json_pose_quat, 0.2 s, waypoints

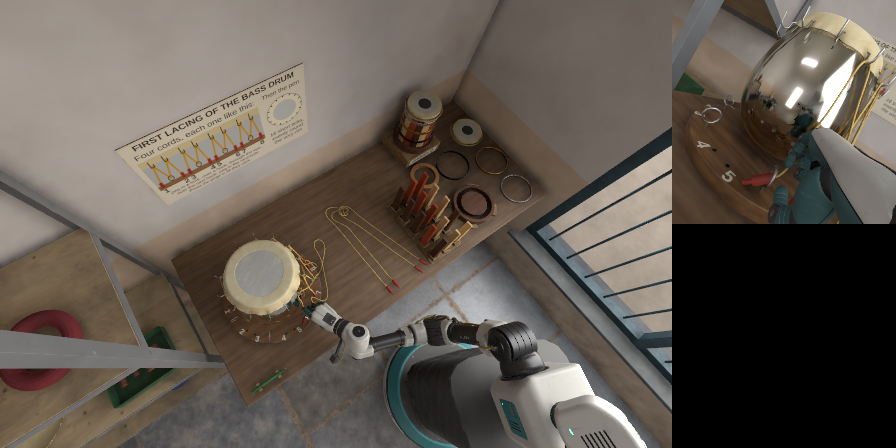R 570 -442 59, 42 -37 -83, 53 -65 55, 13, tips 17 27 107, 17 67 108, 7 44 75, -10 40 66, -21 39 60. Base. Camera 560 -251 1405, -12 -36 -92, -97 25 3
{"arm": {"position": [0.570, -0.442, 0.059], "rotation": [0.255, 0.898, 0.332, 0.137], "gripper": 0.013, "thumb": [0.017, 0.027, 0.107], "index": [0.017, 0.067, 0.108], "middle": [0.007, 0.044, 0.075], "ring": [-0.010, 0.040, 0.066], "little": [-0.021, 0.039, 0.060]}, "base": [0.000, 0.000, 0.000]}

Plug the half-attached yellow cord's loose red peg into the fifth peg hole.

{"arm": {"position": [0.562, -0.431, 0.067], "rotation": [0.254, 0.899, 0.336, 0.119], "ring": [-0.010, 0.040, 0.065]}}
